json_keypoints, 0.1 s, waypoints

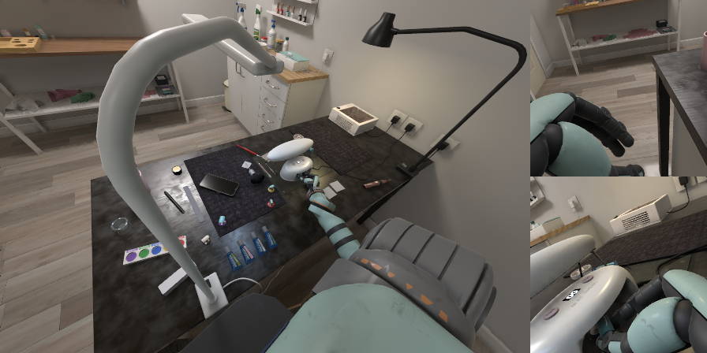R 400 -555 27, 94 0 -34, 0 -100 0, 0, tips 13 32 105, 14 47 106, 6 37 59. L 418 311 117, 10 -56 -82, -99 -17 0, 17, tips 13 -24 104, 20 -54 105, 6 -54 106. Base. Head -40 41. Camera 143 -55 578, 46 -49 -74, -64 -76 11
{"right": {"points": [286.7, -555.0, 68.0, 399.7, -545.0, 27.4, 399.7, -565.0, 27.5], "thumb": [12.8, 31.9, 104.8], "index": [13.8, 47.5, 105.6], "middle": [5.7, 36.7, 58.7]}, "left": {"points": [407.0, 378.6, 215.3, 400.1, 307.7, 116.9, 436.7, 314.1, 116.8], "thumb": [12.6, -24.4, 104.1], "index": [19.6, -54.0, 105.0], "middle": [5.9, -54.3, 105.7]}, "base": [0.0, 0.0, 0.000], "head": [-0.706, 0.711]}

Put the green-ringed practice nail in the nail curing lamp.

{"right": {"points": [297.0, -556.4, 66.7, 409.6, -545.3, 25.5, 409.8, -565.7, 25.4], "thumb": [12.7, 36.4, 103.4], "index": [13.4, 43.6, 104.3], "middle": [5.7, 36.7, 58.6]}, "left": {"points": [405.5, 378.5, 215.4, 399.6, 307.8, 116.8, 436.3, 314.5, 116.9], "thumb": [12.6, -24.2, 104.1], "middle": [5.9, -55.0, 105.1]}, "head": [-0.703, 0.711]}
